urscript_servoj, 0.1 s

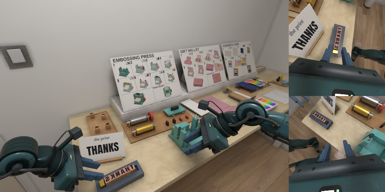R joints 44 71 -44 120 -83 62 -29, 422 -206 141, 24 60 -77, 93 -37 0, 40. L joints 55 57 -66 126 -104 55 -6, 399 92 104, 23 -61 -76, -94 -35 0, 31. Torso joints 383. Base. Camera 119 -13 517, 86 -13 -49, -15 -99 0
servoj([0.7609, 1.2337, -0.7716, 2.0919, -1.4505, 1.0842, -0.5054]) # right
rq_move(163) # right
servoj([0.9609, 1.0000, -1.1546, 2.2051, -1.8192, 0.9609, -0.1131]) # left
rq_move(184) # left
set_torso([0.383])
set_base([0.000, 0.000, 0.0000])

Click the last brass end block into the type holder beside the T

servoj([0.7098, 1.3123, -0.7620, 2.0638, -1.4683, 0.9935, -0.4573]) # right
servoj([1.0645, 0.9860, -1.1350, 2.2207, -1.7418, 1.0401, -0.0660]) # left
rq_move(162) # left
